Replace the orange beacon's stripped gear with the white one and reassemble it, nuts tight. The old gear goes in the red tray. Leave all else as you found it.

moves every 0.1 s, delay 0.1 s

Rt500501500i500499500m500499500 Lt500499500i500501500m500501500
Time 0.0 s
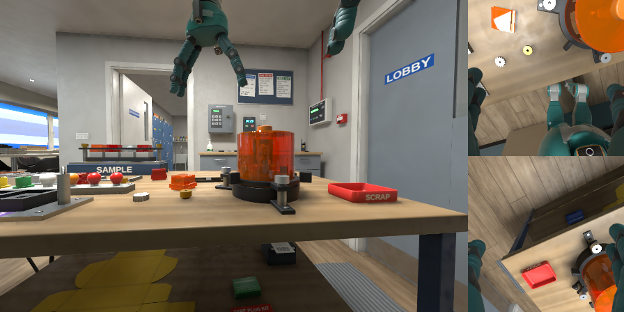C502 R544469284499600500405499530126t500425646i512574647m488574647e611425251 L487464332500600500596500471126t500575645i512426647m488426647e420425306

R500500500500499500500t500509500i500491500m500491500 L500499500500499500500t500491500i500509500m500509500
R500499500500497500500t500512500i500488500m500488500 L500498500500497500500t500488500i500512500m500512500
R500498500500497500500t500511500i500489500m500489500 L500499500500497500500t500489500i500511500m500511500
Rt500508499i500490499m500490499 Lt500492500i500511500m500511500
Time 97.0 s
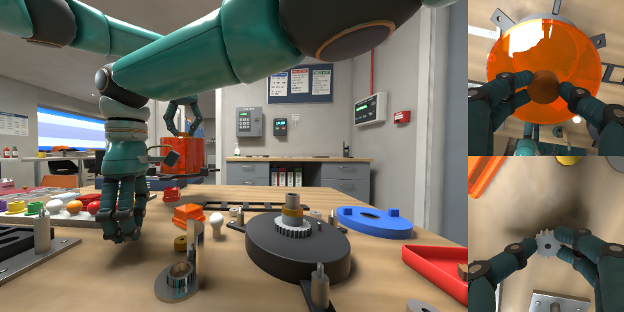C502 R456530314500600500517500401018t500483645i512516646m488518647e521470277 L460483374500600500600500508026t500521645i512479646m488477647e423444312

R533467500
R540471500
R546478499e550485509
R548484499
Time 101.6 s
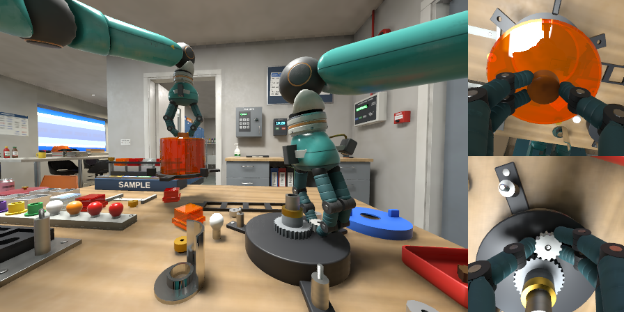C502 R535528315512599498519496402020t500481645i512517646m488520647e592468276 L460483374500600500600500508026t500521645i512479646m488477647e423444312

R500494500t500496500i500504500m500504500
R500490500t500488500i500514500m500512499
R500488500500501500500t500481500i500521500m500518499
R500487500t500475500i500526500m500524500
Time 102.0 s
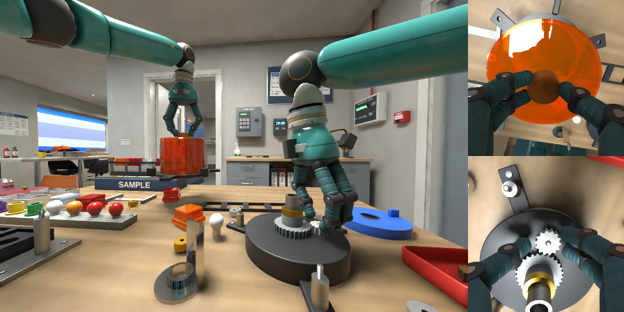C502 R535525315512599498519496402036t500473646i512525646m488527647e592467276 L460483374500600500600500508026t500521645i512479646m488477647e423444312

R501487500500501500500t500473500i500527500m500526500
R505489502500501501500t500474500i500528500m500527500
R508492504500502501500t500473500i500528500m500526500
R510496505500502501500t500482500i500520499m500519499
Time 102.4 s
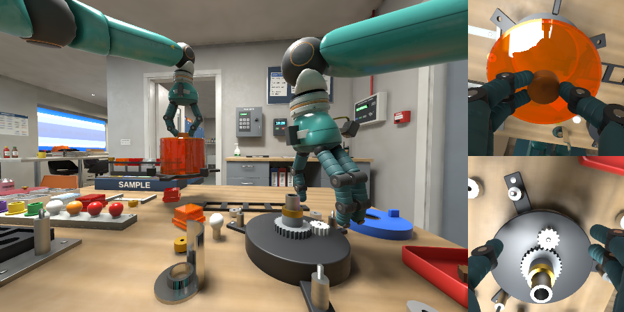C502 R537520316511599498517496402101t500441646i512558647m488559647e593464276 L460483374500600500600500508026t500521645i512479646m488477647e423444312

R512499506501502501500t500490499i500511499m500511499
R515500507501503501500t500496500
R517500508501503501500t500498499
R519500510501503501500
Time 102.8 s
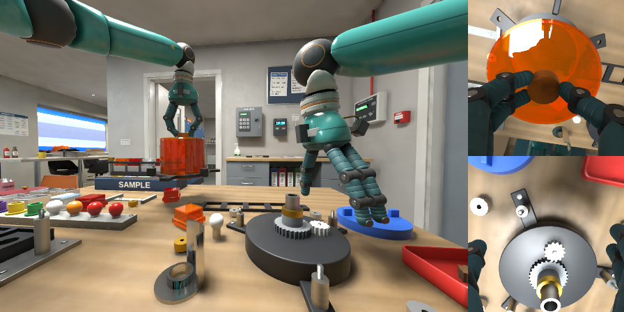C502 R542520319509600498513497401126t500425646i512574646m488574646e596464274 L460483374500600500600500508026t500521645i512479646m488477647e423444312

R520501511500504501500
R521501511500504502500
R521500511501504502500
R521500510501504501500
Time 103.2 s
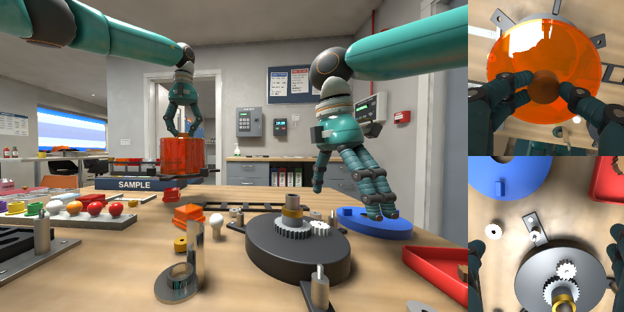C502 R551520324507600498508498400126t500425645i512574646m488574646e600465272 L460483374500600500600500508026t500521645i512479646m488477647e423444312

R521501510501504501500
R521501511501504502500
R522501511501504502500
R521501511500504501500e505498495
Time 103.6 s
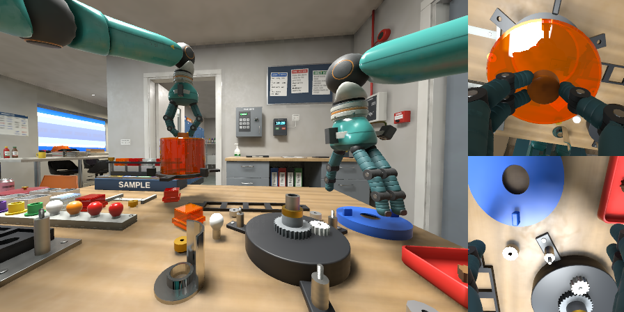C502 R560520329504600499502499400126t500425645i512574646m488574646e603466270 L460483374500600500600500508026t500521645i512479646m488477647e423444312

R521501511500504501500
R520501511501504501500
R519502509501503502500
R517501508501503502500
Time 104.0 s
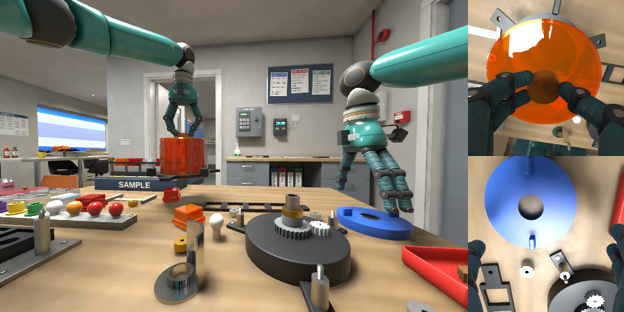C502 R569521333502600499496499400126t500425645i512574646m488574646e605466269 L460483374500600500600500508026t500521645i512479646m488477647e423444312

R515501508501503501500
R512503507500502500500
R509504505500502500500
R507506503
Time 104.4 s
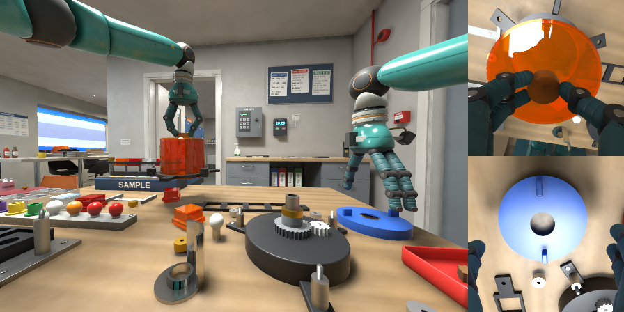C502 R575522337501600500492500400126t500425645i512574646m488574646e605467268 L460483374500600500600500508026t500521645i512479646m488477647e423444312

R504508502
R502508500
R500506500
hold
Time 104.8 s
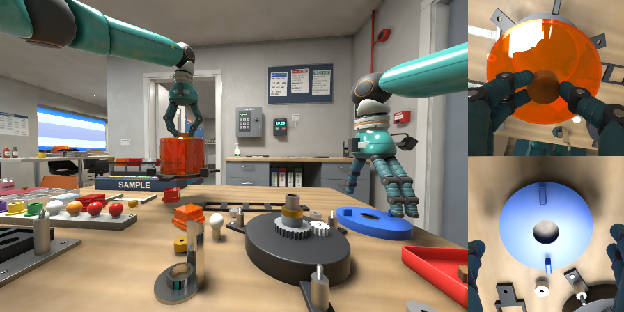C502 R576525337501600500491500400126t500425645i512574646m488574646e605469268 L460483374500600500600500508026t500521645i512479646m488477647e423444312

hold
hold
R500507500500500501500
R500515501
R500519501500500500500
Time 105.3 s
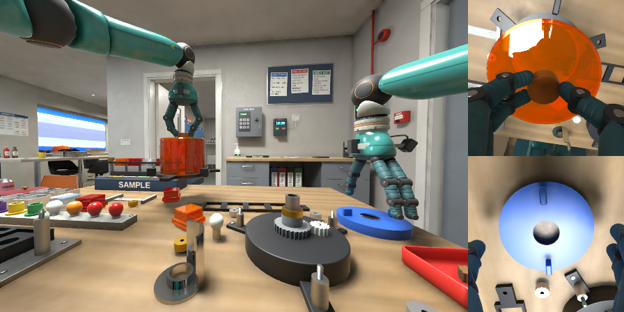C502 R576526337500600500491500400126t500425645i512574646m488574646e605470268 L460483374500600500600500508026t500521645i512479646m488477647e423444312

R500518501
R500516500
R500513500
R500507500
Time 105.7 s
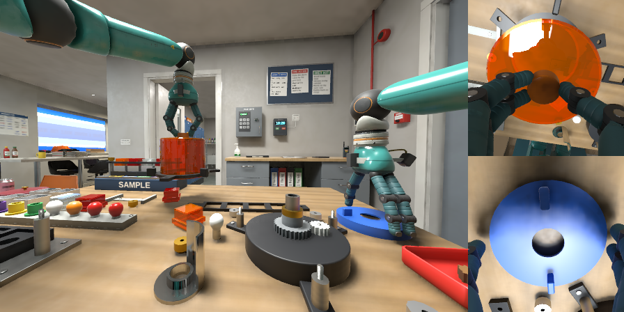C502 R576534338500600500491500400126t500425645i512574646m488574646e605474269 L460483374500600500600500508026t500521645i512479646m488477647e423444312

hold
hold
hold
Rt500506500i500494500m500494500
hold
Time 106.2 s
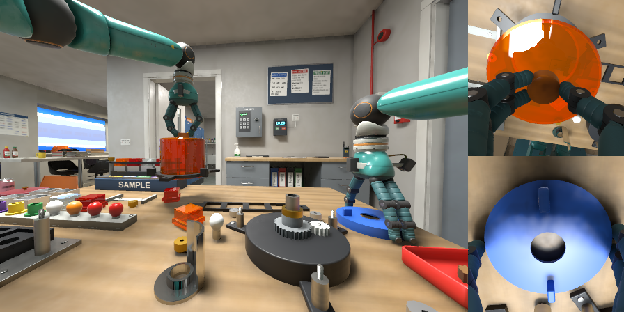C502 R576536338500600500491500400126t500425645i512574646m488574646e605475269 L460483374500600500600500508026t500521645i512479646m488477647e423444312

Rt500506500i500495500m500495500
Rt500500501i500499500m500499500
Rt500505503i500496502m500496502
Rt500510504i500493503m500492503
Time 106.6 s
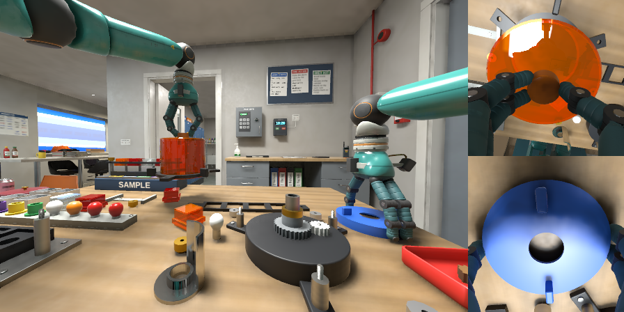C502 R576536338500600500491500400124t500429645i512570646m488570646e605475269 L460483374500600500600500508026t500521645i512479646m488477647e423444312

Rt500513503i500491503m500490503
Ri500491502
Ri500491502
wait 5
R500491500
R499481499e501487499
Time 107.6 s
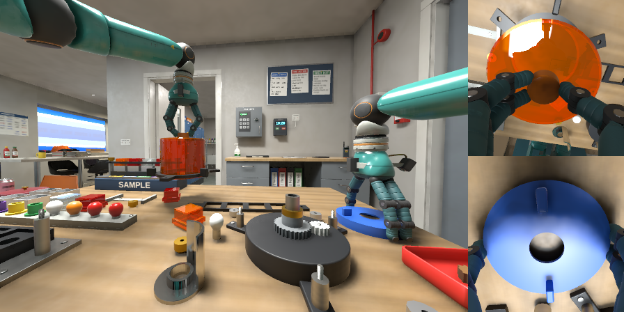C502 R576536338500600500491500400121t500431646i512569647m488569647e605475269 L460483374500600500600500508026t500521645i512479646m488477647e423444312

R494469497
R487463494
R478461491
R470465487
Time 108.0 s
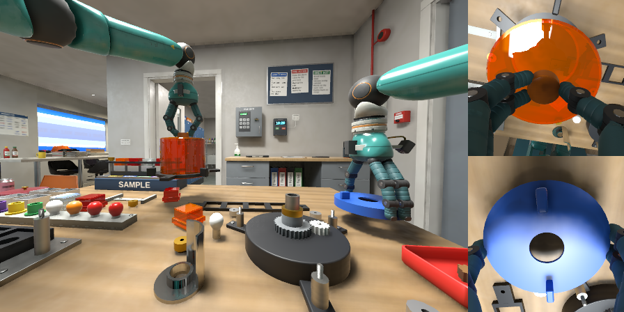C502 R574526337500600500491500400121t500431646i512569647m488569647e605468268 L460483374500600500600500508026t500521645i512479646m488477647e423444312

R462473484
R457481483
R456486482e489490506
R456488482e487490507
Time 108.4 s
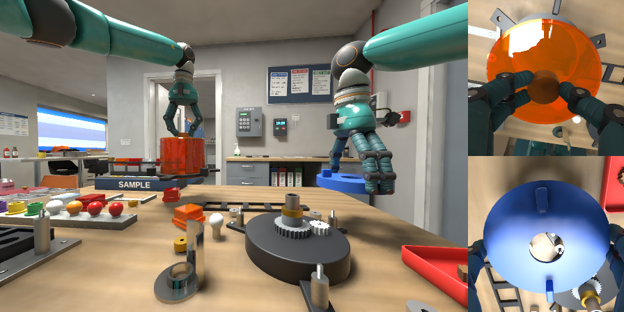C502 R558512330500600500491500400121t500431646i512569647m488569647e602463270 L460483374500600500600500508026t500521645i512479646m488477647e423444312

R454491481e484493509
R454495481e483495509
R456498482
R461501484
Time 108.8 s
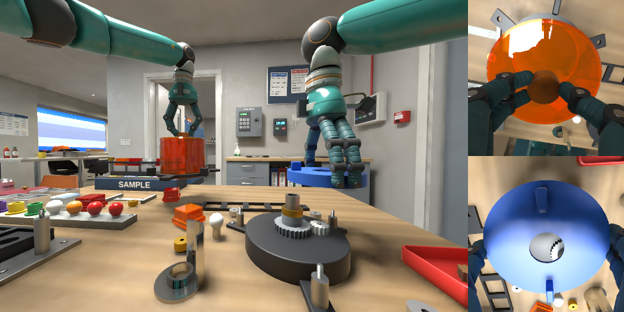C502 R539508322500600500491500400121t500431646i512569647m488569647e596459273 L460483374500600500600500508026t500521645i512479646m488477647e423444312

R470508488
R480514492
R491520496
R498523498
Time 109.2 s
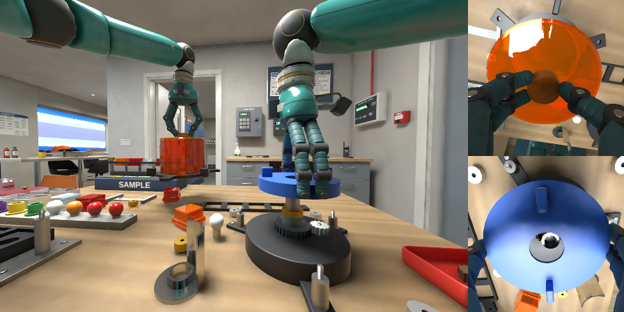C502 R526510317500600500491500400121t500431646i512569647m488569647e589460277 L460483374500600500600500508026t500521645i512479646m488477647e423444312

R500522500
R500517500
R500510500
R501504500501500500500
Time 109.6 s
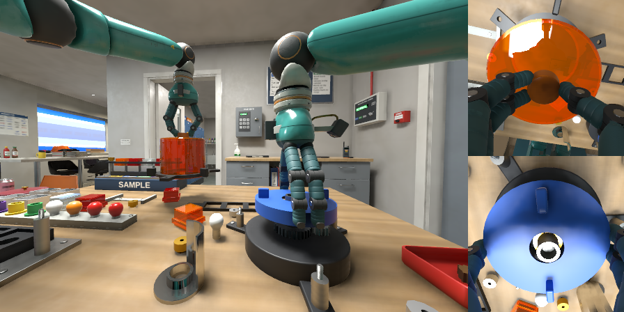C502 R525520316500600499491499400121t500431646i512569647m488569647e589465278 L460483374500600500600500508026t500521645i512479646m488477647e423444312

hold
hold
hold
R499500499
R499501498
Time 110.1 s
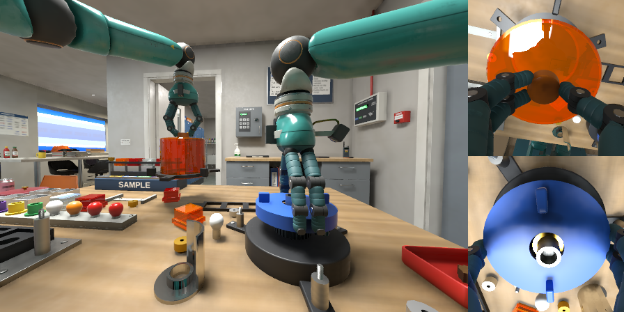C502 R525521316500600500491500400121t500431646i512569647m488569647e590466277 L460483374500600500600500508026t500521645i512479646m488477647e423444312

R499503499
R500505500
R500506500
R500505499
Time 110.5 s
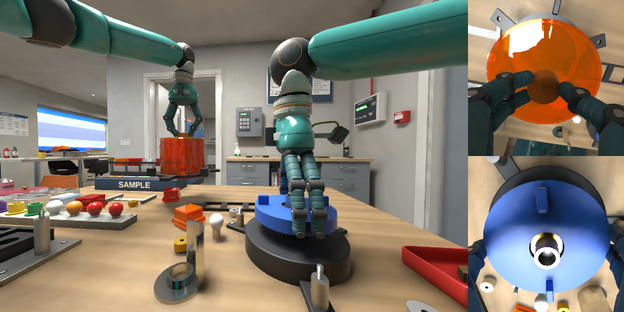C502 R525522316500600500491500400121t500431646i512569647m488569647e590467278 L460483374500600500600500508026t500521645i512479646m488477647e423444312

R500505499
R500505500e500499500
R500506500
R500505500
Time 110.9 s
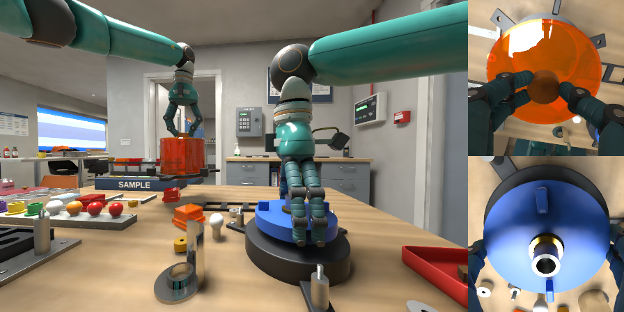C502 R525524315500600500491500400121t500431646i512569647m488569647e590468278 L460483374500600500600500508026t500521645i512479646m488477647e423444312

R500505500
R500505500
R500505500
R500505500
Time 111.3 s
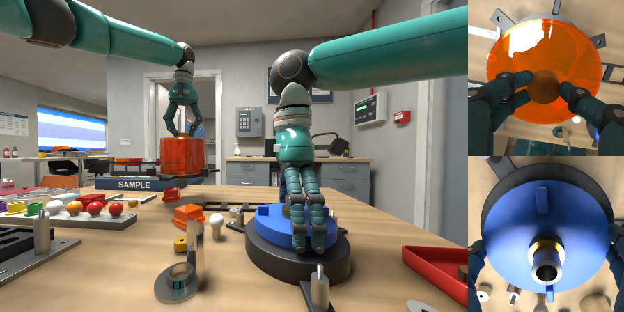C502 R525527315500600500491500400121t500431646i512569647m488569647e590468278 L460483374500600500600500508026t500521645i512479646m488477647e423444312

R500503500
hold
hold
Rt500505501i500495501m500495501
R500501499500499500500t500501500i500500501m500500501
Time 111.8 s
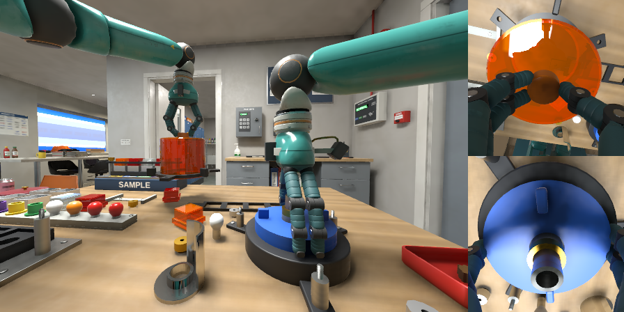C502 R525528316500600500491500400121t500431646i512569647m488569647e590469278 L460483374500600500600500508026t500521645i512479646m488477647e423444312

Rt500499500i500502500m500502500
R500499500t500498500i500503500m500503500
R500491500t500497501i500503500m500502500
R500482500
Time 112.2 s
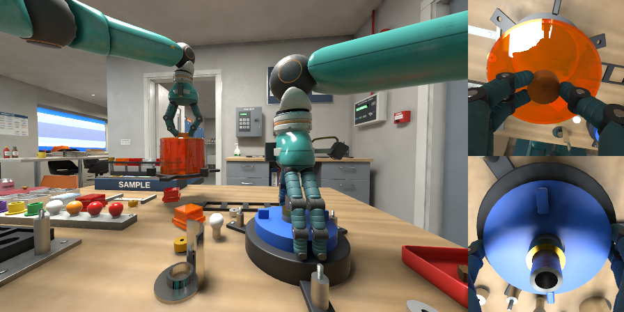C502 R525528315500600500492500400126t500428645i512572647m488572647e590469278 L460483374500600500600500508026t500521645i512479646m488477647e423444312

R500478500500501500500t500498500m500501500
R500481500
R500489500
Rt500499500
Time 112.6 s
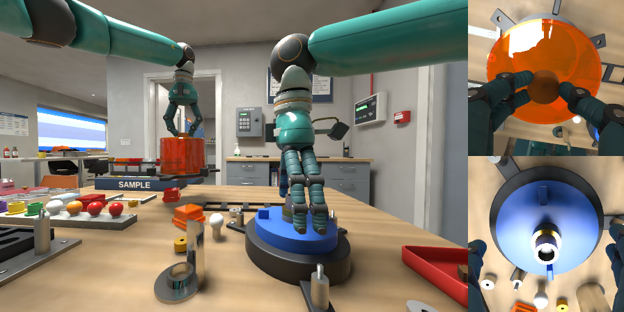C502 R525520315500600500491500400126t500426646i512574647m488574647e589465277 L460483374500600500600500508026t500521645i512479646m488477647e423444312

hold
hold
R498494499500501500500t500508500i500492500m500491500
R495489498500503500500t500512500i500488500m500488500
R489489495500507501500i500489500m500489500
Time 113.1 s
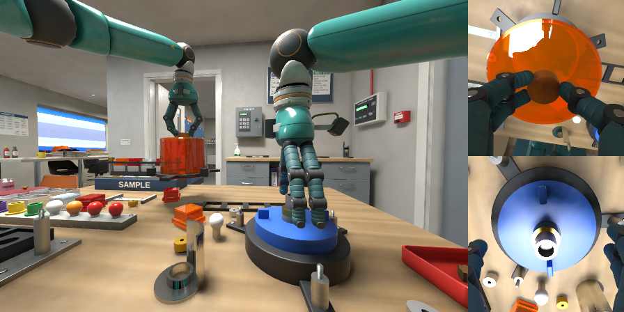C502 R524518315500600500490500401122t500430646i512569647m488568647e589464277 L460483374500600500600500508026t500521645i512479646m488477647e423444312

R482492492500511501500t500508499i500490499m500489499
R475494489500516501500t500507500i500489500m500489500
R470496487499519501500t500506500i500489500m500489500e482493506
R467498486499521502500t500506500i500490500m500495500
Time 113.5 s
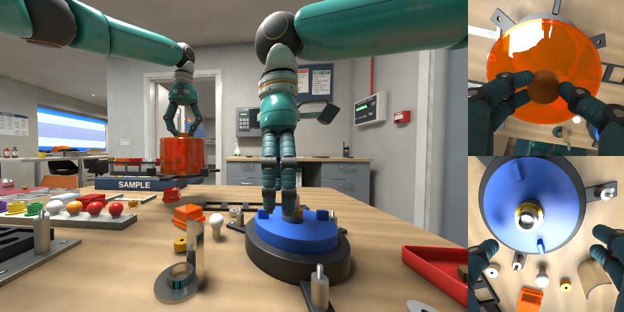C502 R517515312499600499475499403099t500440646i512556647m488556647e585462279 L460483374500600500600500508026t500521645i512479646m488477647e423444312

R465499486499522502500t500507500i500496500m500495500
R465500485498523502500t500508500i500496500m500495500
R465500485498523502500t500501500i500499500m500499500
R467501485498522502500t500501500i500495500m500496500
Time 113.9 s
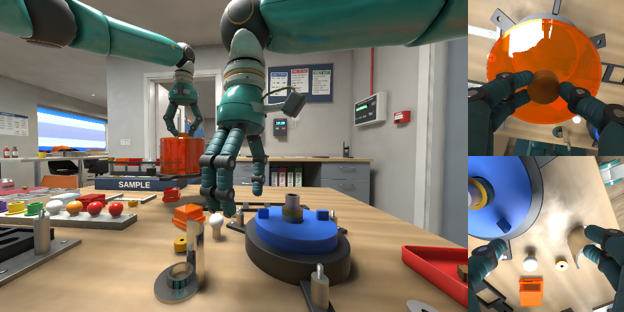C502 R501514305496600497442495419082t500449646i512548647m488548647e575461282 L460483374500600500600500508026t500521645i512479646m488477647e423444312

R469502486498520501500i500499500m500498500
R473503488499517501500t500505499e479497503
R479504491499513501500t500504500i500498500m500498500e484498502
R487506494499509501500t500508500i500494500m500494500e491501501
